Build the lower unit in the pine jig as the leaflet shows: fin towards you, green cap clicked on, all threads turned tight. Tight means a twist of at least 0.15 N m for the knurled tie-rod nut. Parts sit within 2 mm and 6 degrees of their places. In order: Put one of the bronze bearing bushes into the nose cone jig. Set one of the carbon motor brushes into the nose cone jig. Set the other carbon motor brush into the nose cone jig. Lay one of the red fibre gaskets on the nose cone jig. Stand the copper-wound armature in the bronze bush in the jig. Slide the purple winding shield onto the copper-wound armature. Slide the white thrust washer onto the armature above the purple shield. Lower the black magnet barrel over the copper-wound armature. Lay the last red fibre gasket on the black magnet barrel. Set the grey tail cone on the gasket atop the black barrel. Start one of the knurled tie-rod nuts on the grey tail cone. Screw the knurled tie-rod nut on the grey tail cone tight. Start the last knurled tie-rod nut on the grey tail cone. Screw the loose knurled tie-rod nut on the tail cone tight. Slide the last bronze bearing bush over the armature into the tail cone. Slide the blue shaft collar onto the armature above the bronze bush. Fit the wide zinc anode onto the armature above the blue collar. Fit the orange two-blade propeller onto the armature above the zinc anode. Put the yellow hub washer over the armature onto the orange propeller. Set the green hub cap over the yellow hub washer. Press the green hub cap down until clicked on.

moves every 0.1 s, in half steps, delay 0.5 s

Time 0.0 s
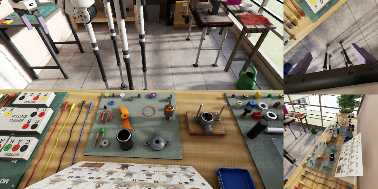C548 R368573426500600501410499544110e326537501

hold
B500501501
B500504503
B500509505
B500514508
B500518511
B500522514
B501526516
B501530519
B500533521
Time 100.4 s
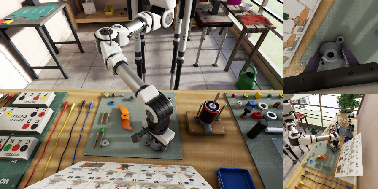C548 R503646318499600501429499570060e457574393

R502446501
R507418502
R512400505
R524394510
R538398516
R554408522
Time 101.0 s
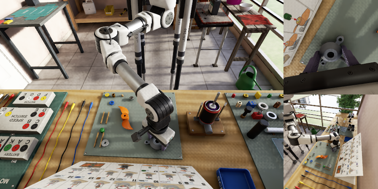C548 R503641318499600500429499570060e457571393

R564416527500502500500
R575424530500504500500
R580432533
R585438536502502499500
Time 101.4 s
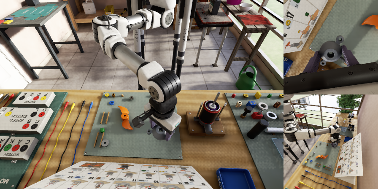C548 R508619320499600500429499570060e458560394

R585438536
R585438536500502500500
R587444535
R590460537501504498500
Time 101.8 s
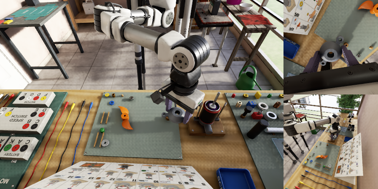C548 R524603326499600500430499571060e464550392

R585480536
R559510525
R528530511500500500500
R507526502
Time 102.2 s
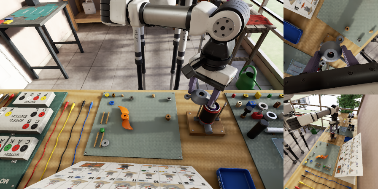C548 R542590333499600500431499572060e473543389

hold
R500500500
hold
R500502500
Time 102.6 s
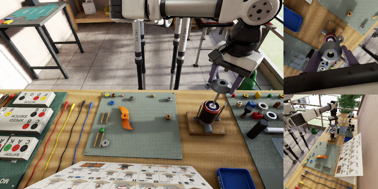C548 R555590339499600501432499574060e480542386

R500516500
R500530500
R499528498
R500520500
R500520500
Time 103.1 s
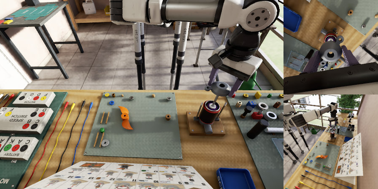C548 R555592339500600501432499574060e479542385

R500528500
R500540500
R501548502
R501542502
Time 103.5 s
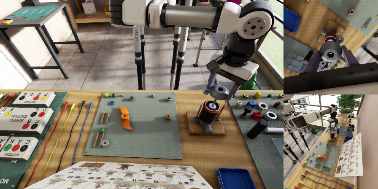C548 R555597339500600501432499574060e479545385

R500528500
R499520498
R500518500
R501520502
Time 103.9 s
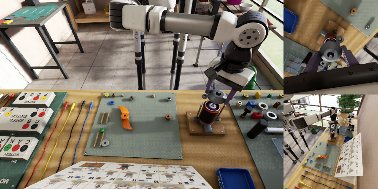C548 R555604339499600501432499574060e478549384

R500520500
R500516500
R500512500
R500506500
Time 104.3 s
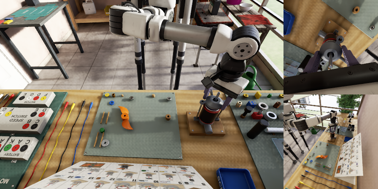C548 R555610339500600501432499574060e478551383

hold
hold
R500502500500500500510
R500502500500500500508
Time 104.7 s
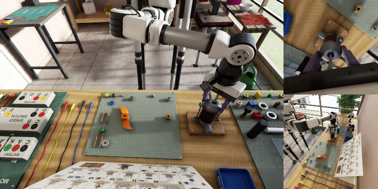C548 R555614339500600501432499574060e477553382

hold
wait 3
R500486500
R500462500
R498434501
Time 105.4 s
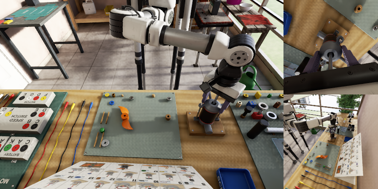C548 R555615339500600501432499574067e477553382

R497408503
R491402511500498500500
R478416525500492500500
R468442534500484500471
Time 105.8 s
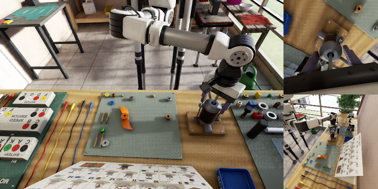C548 R555613339500600501432499574068e478551383

R466472535501472502500
R466498535501464502500
R465514537500462500500
R460524541502462499500
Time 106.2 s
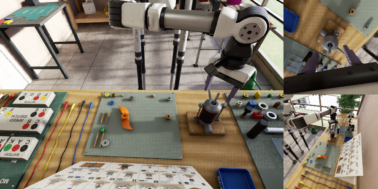C548 R554594341500600500431500573068e476543387

R455530546502462499500
R454536549500462500500e445526534
R454538549500462500500e446526538
R453540547501462502500
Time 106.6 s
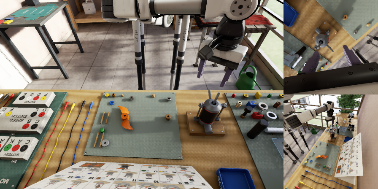C548 R547589348499600500417499556052e468543392

R456544544501462502500
R462546540502462501500
R465550537502462499500
R468560532500468500500
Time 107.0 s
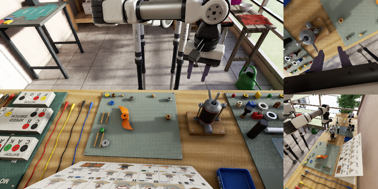C548 R537596358500600500405500530039e456549399

R469574530500478500500
R476588526500488500500
R482598518
R489592512501498502500
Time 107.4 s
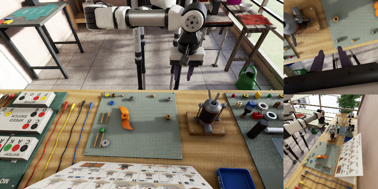C548 R528606367499600500400499502039e447558406

R495572505
R498544501500500500500
R500518500
hold
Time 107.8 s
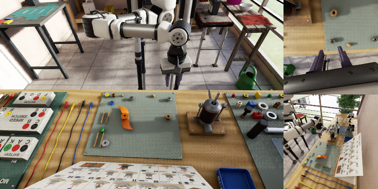C548 R523623373500600500401500488039e441568412

hold
R500520500
R500540500
R500542500
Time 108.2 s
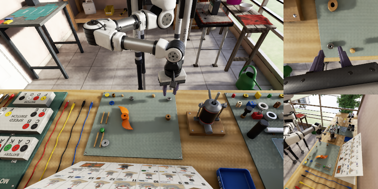C548 R522636374499600500401499487039e441573412

R500532500
R501516502
hold
R500500500
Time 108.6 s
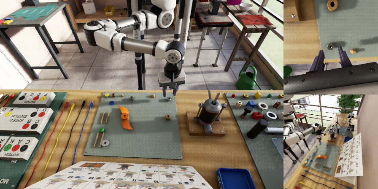C548 R522639375499600500401499487039e441575412

R499500498500500500478
hold
hold
hold
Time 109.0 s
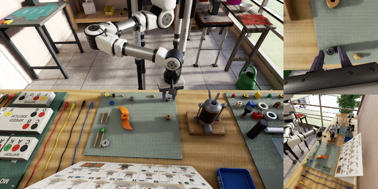C548 R522644375499600500401499487039e441577412

hold
hold
hold
R500500500500500500495
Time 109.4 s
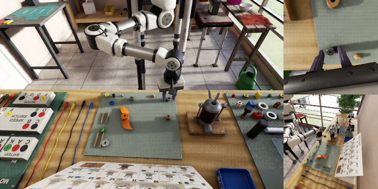C548 R522645375499600500401499487032e441577412

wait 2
R502476499
R503450497
R509424487
R516410475500498500500
R526406461500490500500e529460465
R536412450500484500500
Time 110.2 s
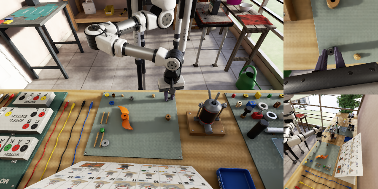C548 R522644375499600500401499487020e441576412

R543422440500480500500
R545432433500478500500
R548438428500476500500
R549442426500476500500
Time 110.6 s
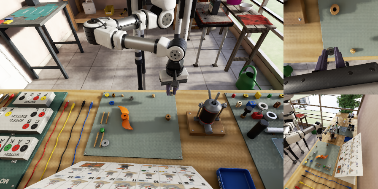C548 R524627371499600500401499486020e444568408

R551452425500476500500
R550466427498478501500
R535494448498486499500
R519520472
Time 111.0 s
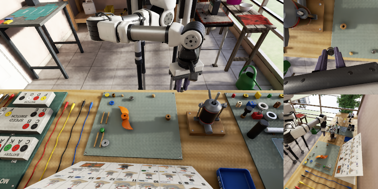C548 R533611357499600501404499471020e456561396

R507522488
hold
hold
hold
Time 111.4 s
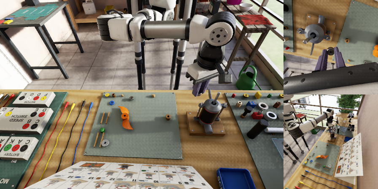C548 R544602342499600501411500455020e469558386

hold
R500504500
R500508500
R498510501
